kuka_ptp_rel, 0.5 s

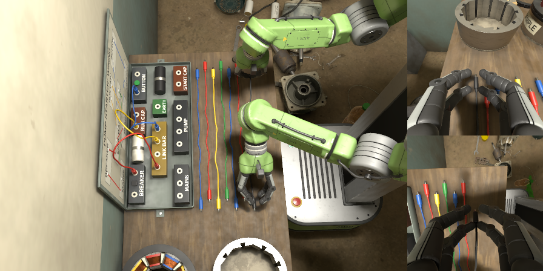R joints -12 -43 75 75 119 139 -43, 381 -169 82, 0 -14 -99, -100 0 -1, 13, tips 18 -14 147, 18 14 147, -18 11 147, -18 -7 146. L joints -27 -34 72 50 86 138 -30, 381 221 47, -2 71 -71, 100 3 0, 13, tips 18 14 147, 18 -14 147, -18 -14 147, -18 15 147. Torso joints 757. Base. Camera 513 462 1274, 1 -33 -94, -100 2 -2

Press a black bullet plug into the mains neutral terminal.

R: PTP_REL {A1 -0.15, A2 -0.31, A3 0.10, A4 0.27, A5 -0.08, A6 0.09, A7 0.07}
R: GRIP(12.7)
L: PTP_REL {A1 -6.05, A2 -1.11, A3 -3.77, A4 -0.90, A5 -3.85, A6 -2.14, A7 4.12}
L: GRIP(12.9)
